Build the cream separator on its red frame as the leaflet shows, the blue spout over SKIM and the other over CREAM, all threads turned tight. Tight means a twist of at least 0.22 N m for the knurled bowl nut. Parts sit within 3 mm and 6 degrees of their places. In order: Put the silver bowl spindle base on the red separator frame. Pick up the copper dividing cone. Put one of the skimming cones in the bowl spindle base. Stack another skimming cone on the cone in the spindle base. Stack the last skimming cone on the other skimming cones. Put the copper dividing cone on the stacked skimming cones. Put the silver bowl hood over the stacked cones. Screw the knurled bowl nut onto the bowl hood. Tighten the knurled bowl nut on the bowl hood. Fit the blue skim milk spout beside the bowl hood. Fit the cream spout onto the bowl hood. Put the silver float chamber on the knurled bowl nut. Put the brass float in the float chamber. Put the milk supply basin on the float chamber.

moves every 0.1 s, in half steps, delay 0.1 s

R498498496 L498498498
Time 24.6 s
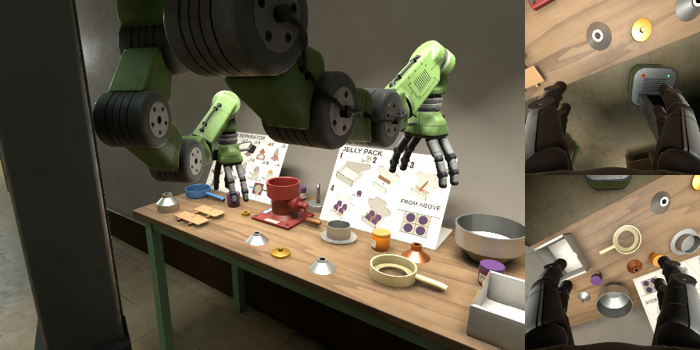C516 R595561466500600500456500590126t518426647i518574647m482574647r482426647e545519410 L475587520500600500544500410126t518574647i518426647m482426647r482574647e453545449

hold
Re502496500 Le501516506
Re502494500 L500498496e503524508
hold
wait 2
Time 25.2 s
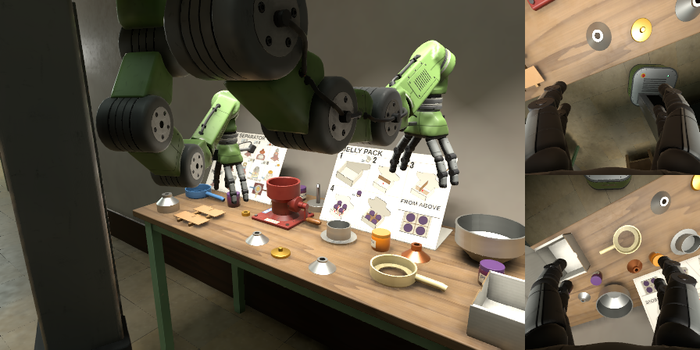C516 R595561466500600500456500590126t518426647i518574647m482574647r482426647e545519410 L475587520500600500544500410126t518574647i518426647m482426647r482574647e454548450

B501500501
B505500503
B512499508
B520498513
B527498517
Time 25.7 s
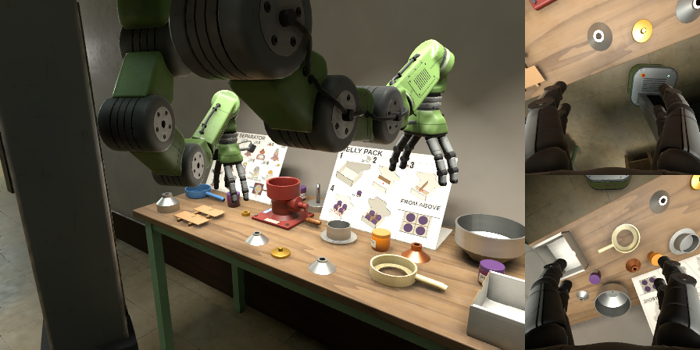C516 R596561468500600500454500589126t518426647i518574647m482574647r482426647e547519411 L475587521500600500545500411126t518574647i518426647m482426647r482574647e455548451

B533498521
B539498525
B545497528
B549497531
B552497533
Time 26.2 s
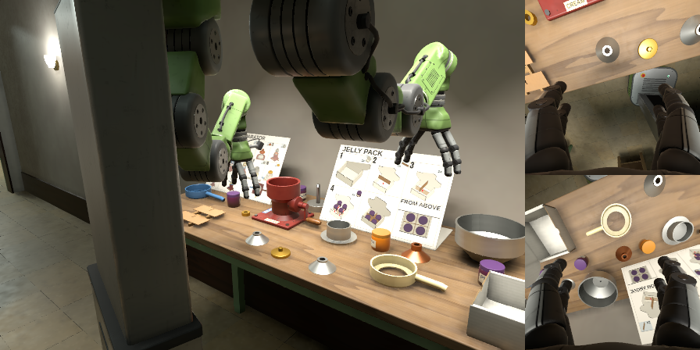C516 R607561489500600500447500585126t518426647i518574647m482574647r482426647e562519426 L482587531500600500553500415126t518574647i518426647m482426647r482574647e467548458

B554497535
B556497536
B556497536
B556497536
B555497535
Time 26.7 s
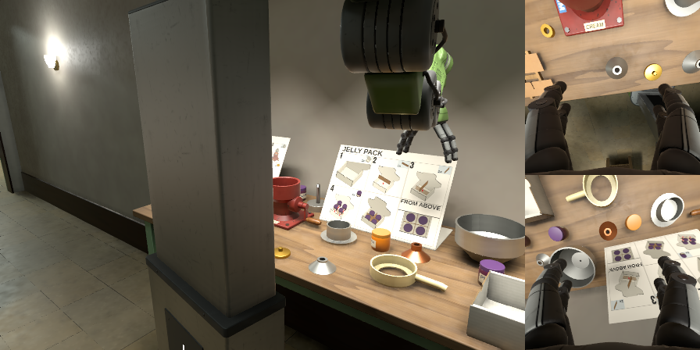C516 R620561520500600500436500577126t518426647i518574647m482574647r482426647e582519451 L490587546500600500563500423126t518574647i518426647m482426647r482574647e484548471

B553497534
B549498531
B544498529
B539498525
B534497522
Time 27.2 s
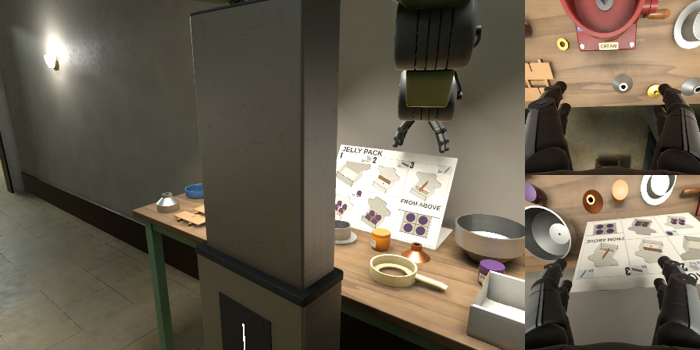C516 R627562547500600500428500570126t518426647i518574647m482574647r482426647e598519477 L495587559500600500571500430126t518574647i518426647m482426647r482574647e498548485

B528498518
B521498514
B514499509
hold
hold
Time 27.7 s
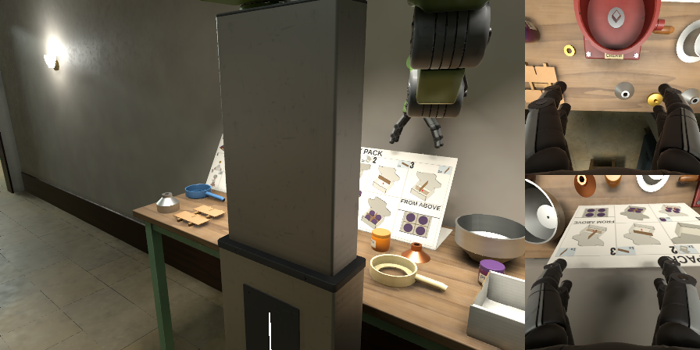C516 R629562563500600499424500565126t518426647i518574647m482574647r482426647e605519491 L497587566500600500576500435126t518574647i518426647m482426647r482574647e505548492

hold
hold
hold
hold
hold
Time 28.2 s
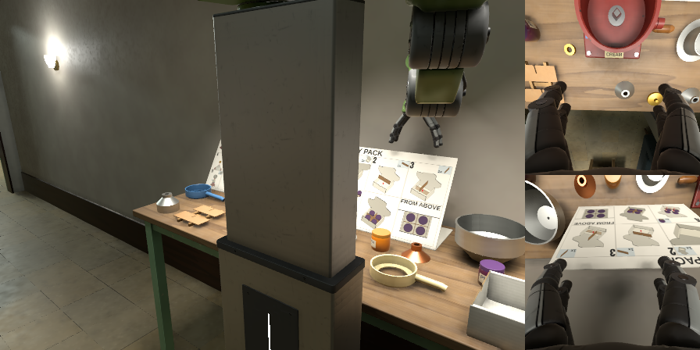C516 R629561562500600500424500565126t518426647i518574647m482574647r482426647e605519491 L497587565500600500576500435126t518574647i518426647m482426647r482574647e505548492

hold
hold
hold
hold
hold
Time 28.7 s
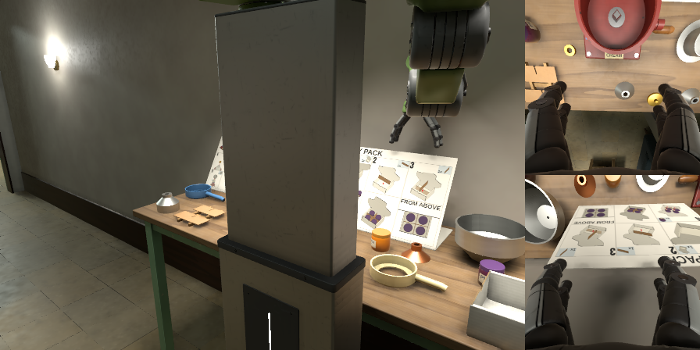C516 R629561562500600500424500565126t518426647i518574647m482574647r482426647e605519491 L497587566500600500576500435126t518574647i518426647m482426647r482574647e505548492

hold
hold
hold
hold
hold
hold
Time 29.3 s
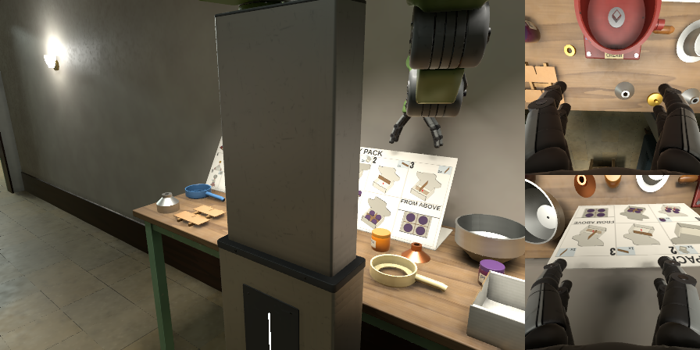C516 R629561562500600500424500565126t518426647i518574647m482574647r482426647e605519491 L497587566500600500576500435126t518574647i518426647m482426647r482574647e505548493

hold
L519500512500502500500t500495500i500505500m500505500r500495500
L539504528500506500500t500490500i500510500m500510500r500490500e503490528
L559506546500512500500t500489500i500512500m500512500r500488500
L576506558502520500500t500490500i500511500m500511500r500489500
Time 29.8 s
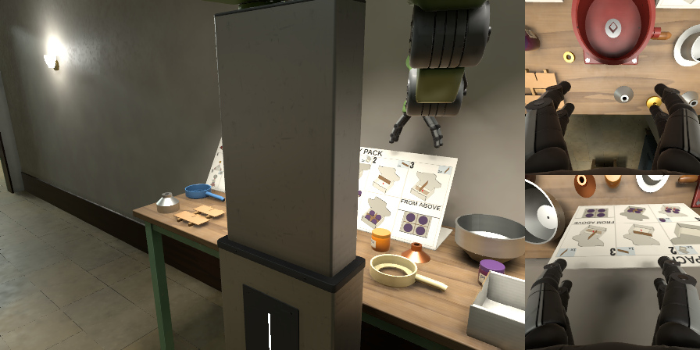C516 R629561562500600500424500565126t518426647i518574647m482574647r482426647e605519491 L502588570500600499574500432116t518566647i518434647m482434647r482566647e505547495

Re500502500 L586508565502528500500t500493500i500511500m500511500r500489500e517490564
L589506568502534498500t500495500i500511500m500511500r500489500e525490571
L589506568500536498500t500495500i500511500m500511500r500489500e529492573
Re502498502 L589506568502538498500t500494500i500511498m500511498r500489498e534496576
L589508570502538498500t500492499i500511493m500511493r500489493
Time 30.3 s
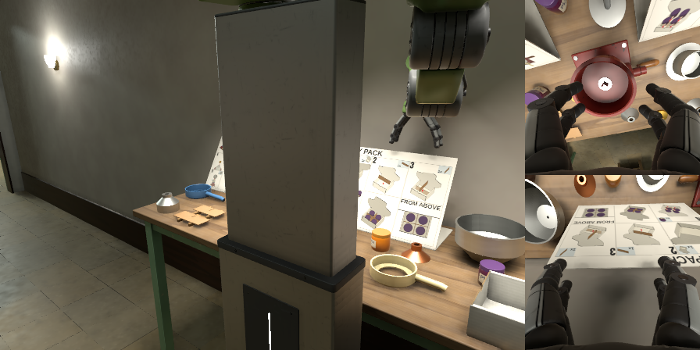C516 R629561562500600500424500565126t518426647i518574647m482574647r482426647e605519491 L525590588499600499552499415088t518555647i518451647m482451647r482549647e510544512

L585514569502538498500t500492500i500512488m500512488r500488488
L579526569502534498500t500491497i500512486m500512486r500488486
L570536566502528498500t500491494i500511491m500511491r500489491
L555536554502518498500t500491491i500511496m500511496r500489496
L540530540504510498500t500490488i500508499m500508499r500492499
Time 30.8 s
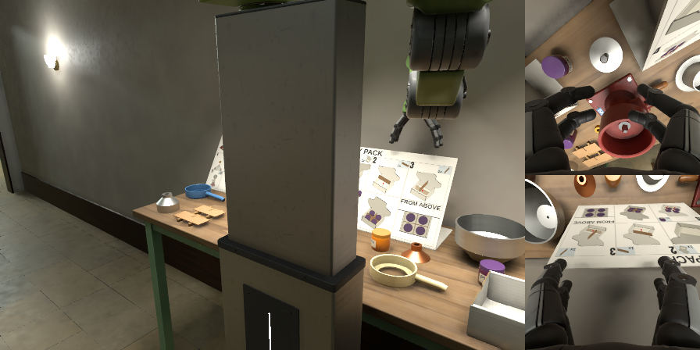C516 R629561562500600500424500565126t518426647i518574647m482574647r482426647e605519491 L545597607499600498525499403053t518540642i518471631m482471631r482529631e521541532

L524520523t500489490
L513510509t500491494
Lt500493498
Lt500503502i500504499m500504499r500496499
L500498498t500496498i500510496m500510496r500490496
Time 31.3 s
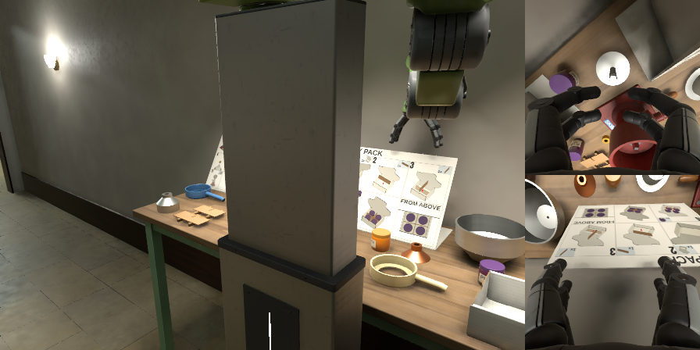C516 R629561562500600500424500565126t518426647i518574647m482574647r482426647e605519491 L550601612500600500523500403033t518526631i518477631m482477631r482523631e525539538

Lt500498498i500501499m500501499r500499499
Lt500495499i500497501m500497501r500503501
hold
Li500497501m500497501r500503501
hold
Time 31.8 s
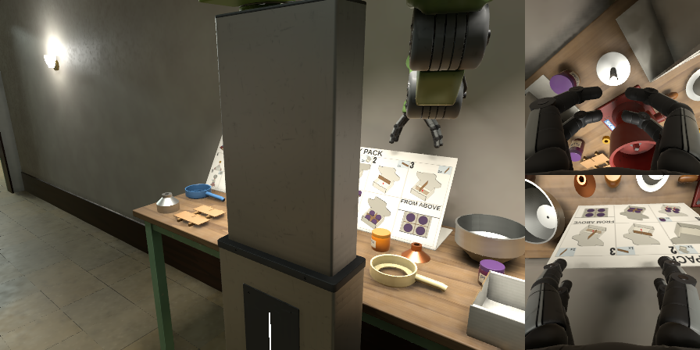C516 R629561562500600500424500565126t518426647i518574647m482574647r482426647e605519491 L550601612500600500523500403028t518523631i518478630m482478630r482522631e525539538

hold
hold
L501496494
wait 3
L498514496e502492504
L499532494e502498504
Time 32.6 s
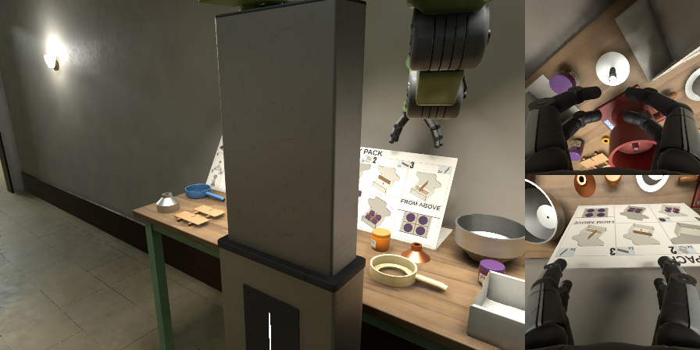C516 R629561562500600500424500565126t518426647i518574647m482574647r482426647e605519491 L550601611500600500523500403029t518523631i518478631m482478631r482522631e524540538

L499548494
L500554496
L500546496
L500532496
L500518496
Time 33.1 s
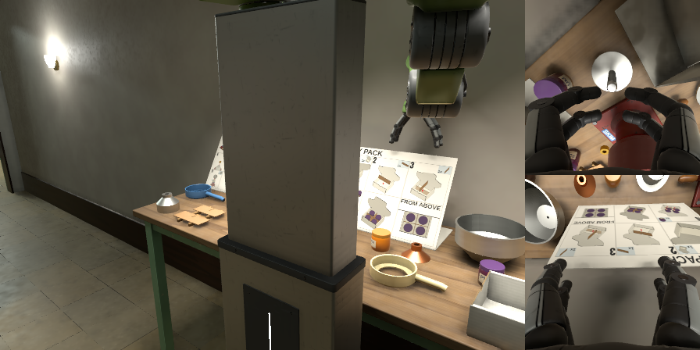C516 R629561562500600500424500565126t518426647i518574647m482574647r482426647e605519491 L550613611500600500523500403029t518523631i518478631m482478631r482522631e525541538

L498510496
hold
hold
L500498496
hold
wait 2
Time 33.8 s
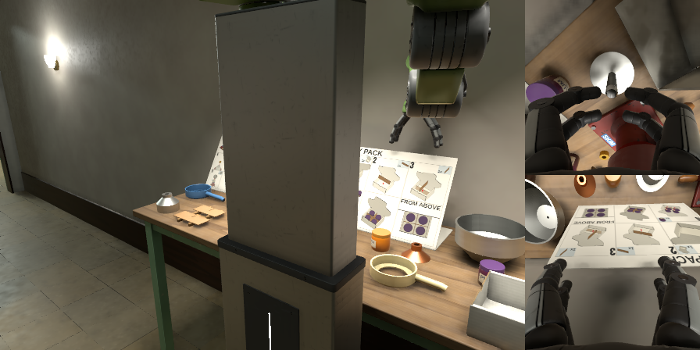C516 R629561562500600500424500565126t518426647i518574647m482574647r482426647e605519491 L550616611500600500523500403029t518523631i518478631m482478631r482522631e525542538

L502496498
L502496500
L502498500
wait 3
Lt500494500i500505500m500505500r500495500
hold
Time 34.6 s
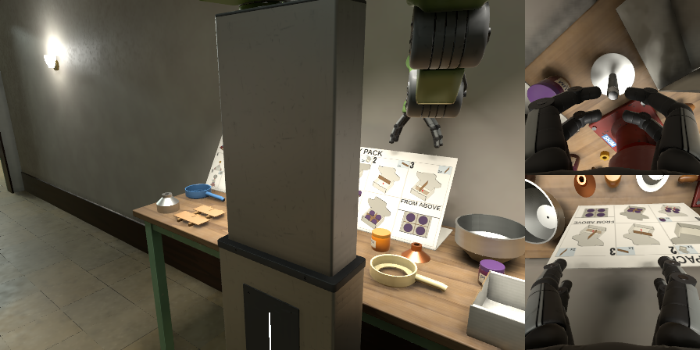C516 R629561562500600500424500565126t518426647i518574647m482574647r482426647e605519491 L550616612500600500523500403029t518523631i518478631m482478631r482522631e525541539

Lt500495500i500505500m500505500r500495500
Lt500497500i500505500m500505500r500495500
Li500505500m500505500r500495500
Lt500498500i500505500m500505500r500495500
Lt500497500i500505500m500505500r500495500
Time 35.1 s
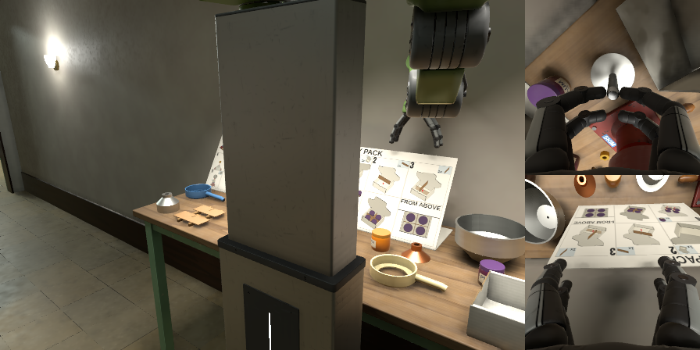C516 R629561562500600500424500565126t518426647i518574647m482574647r482426647e605519491 L550616612500600500523500403014t518516631i518485631m482485631r482515631e525541539

Lt500501500i500500499m500505500r500495500
Li500499499m500505500r500495500
Lm500505500r500495500
Lm500505500r500495500
Lt500494497i500507496m500505496r500495496
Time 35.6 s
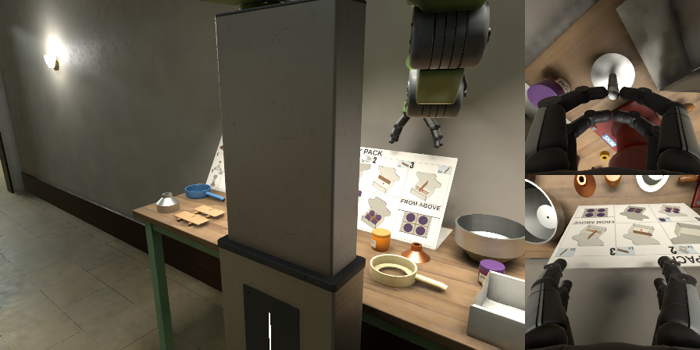C516 R629561562500600500424500565126t518426647i518574647m482574647r482426647e605519491 L550616612500600500523500403015t518516631i518485631m482492631r482508631e525541539

Lt500489494i500515492m500512491r500488491
Lt500486493i500519489m500517487r500483487
L500486496t500488494m500516489r500484489
L500472496t500488493i500519489
L496446500
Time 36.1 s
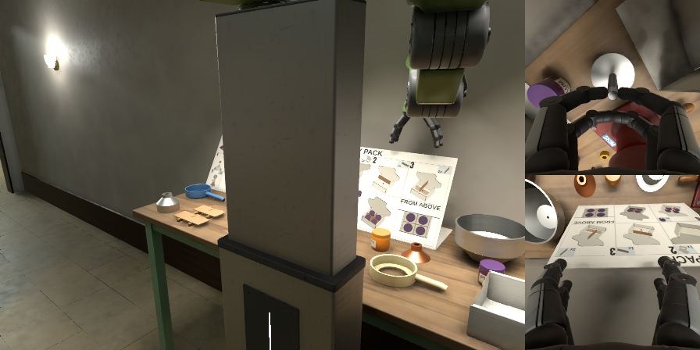C516 R629561562500600500424500565126t518426647i518574647m482574647r482426647e605519491 L550616611500600500523500403010t518513631i518487631m482494629r482506629e525542539

L488422501
L480402498500502500500
L475392493500506500500
L473388487500508500500e488472499
L472392481498508500500e488474497
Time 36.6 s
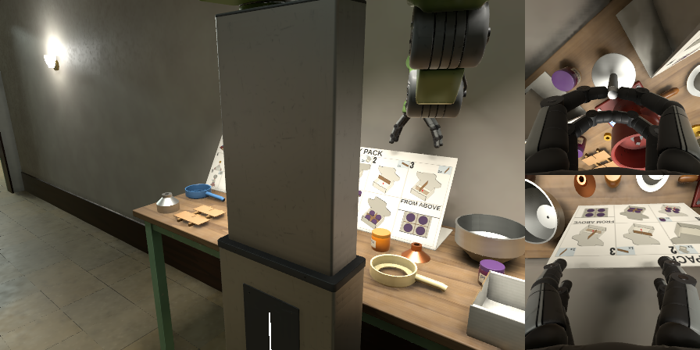C516 R629561562500600500424500565126t518426647i518574647m482574647r482426647e605519491 L547597612500600501521501402010t518513631i518487631m482494629r482506629e523537537

Re502496502 L466398474498508500500e487470493
L455408465498510500500
L439430453498512500500
L423458444498510500500
L416484437498508500500
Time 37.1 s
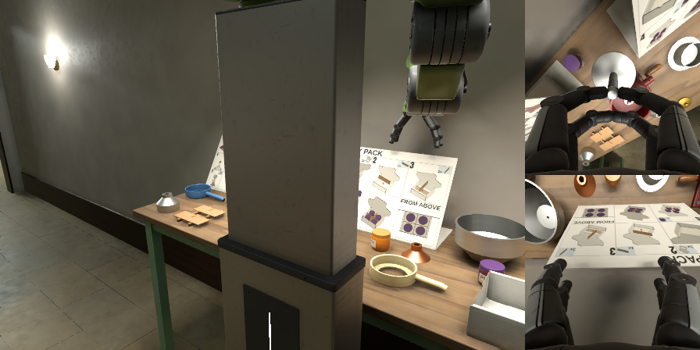C516 R629562562500600499424500565126t518426647i518574647m482574647r482426647e605518491 L536574604500600501512501401010t518513631i518487631m482494629r482506629e518531531

L416502439498506500500
L427510446498504502500
L446512458
L463508470
L478502482i500520486
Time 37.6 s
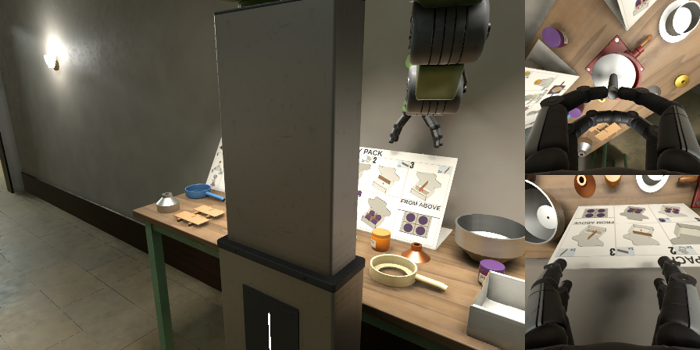C516 R629561562500600500424500565126t518426647i518574647m482574647r482426647e605518491 L518574592500600500508500400010t518513631i518487631m482494629r482506629e509535517

L489498489
hold
hold
hold
hold
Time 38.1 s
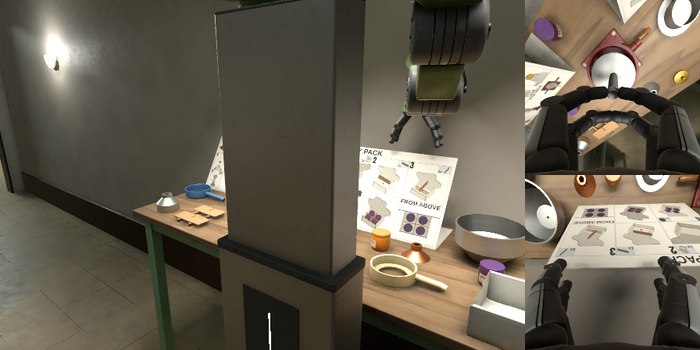C516 R629561562500600500424500565126t518426647i518574647m482574647r482426647e605518491 L514575589499600500508500400010t518513631i518487631m482494629r482506629e508536515

L500496498500502498500
hold
L500494496
hold
hold
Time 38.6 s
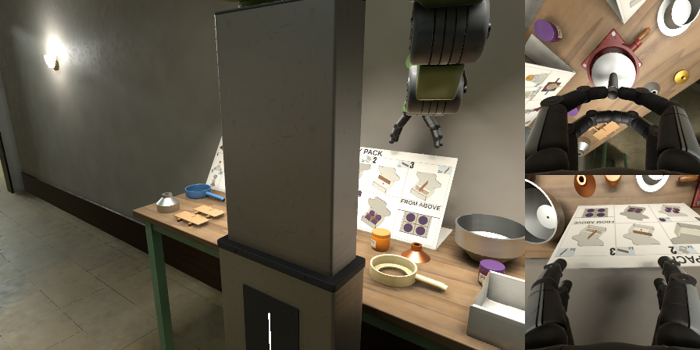C516 R629561562500600500424500565126t518426647i518574647m482574647r482426647e605518491 L514575589500600499507499400010t518513631i518487631m482494629r482506629e508536515

hold
Re502500502 L500510496502500500500e501496494
L501524494504500502500e501506490
L501530494
L500524496
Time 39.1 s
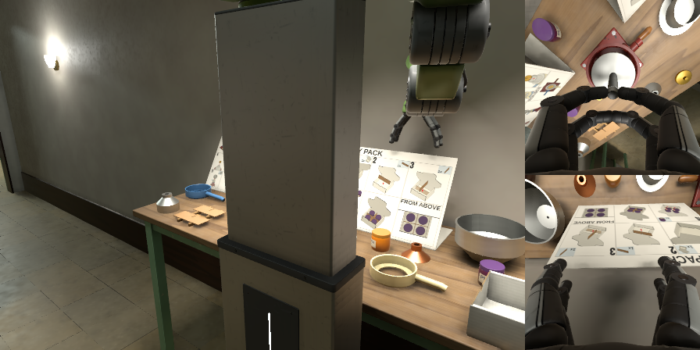C516 R629561562500600500424500565126t518426647i518574647m482574647r482426647e605519491 L514577589500600500507500400010t518513631i518487631m482494629r482506629e508536513

L500518496
L500514496
L500508496
L500504496
hold
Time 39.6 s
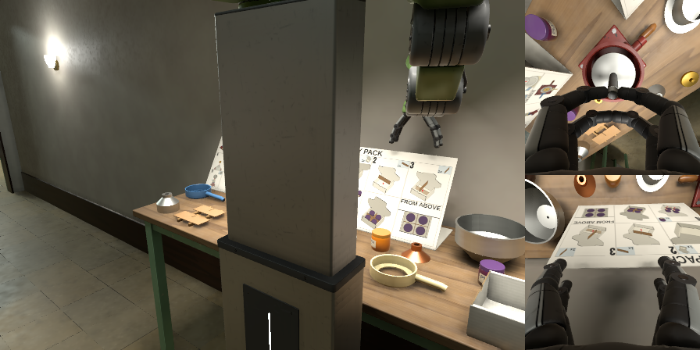C516 R629561562500600500424500565126t518426647i518574647m482574647r482426647e605519491 L514585588499600501507501400010t518513631i518487631m482494629r482506629e508540512

hold
hold
L500496496
L500502496
L500506496
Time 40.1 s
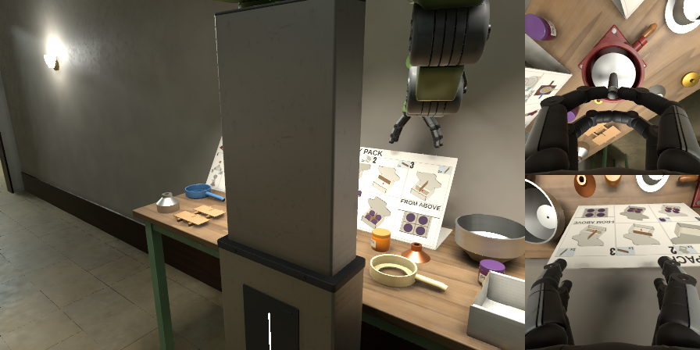C516 R629561562500600500424500565126t518426647i518574647m482574647r482426647e605519491 L514585588499600501507501400010t518513631i518487631m482494629r482506629e508540512

L500508496
L498510496
L498506498
L500504498
hold
